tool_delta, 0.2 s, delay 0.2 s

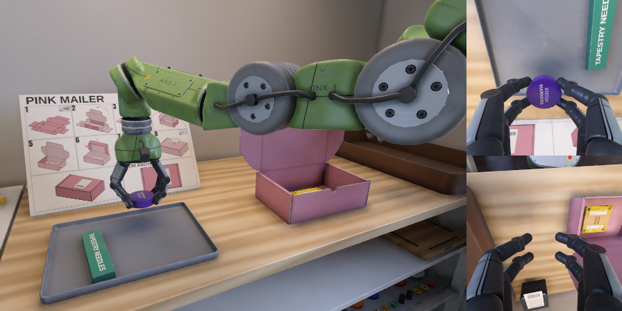R 435 185 824, -14 99 0, -90 -13 -41, 36, tips 18 -27 147, 18 26 146, -18 26 147, -18 -27 146. L -197 289 602, -1 100 1, -91 0 -41, 39, tips 19 27 146, 18 -28 146, -18 -27 146, -18 27 146. Base. Camera 353, 1 29 96, 100 -3 0

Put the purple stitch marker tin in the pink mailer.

R500500500500500500501t500500500i500500500m500499500r500500500 L500501491500501500485t499484495i500523492m500523493r500479493 B500500500
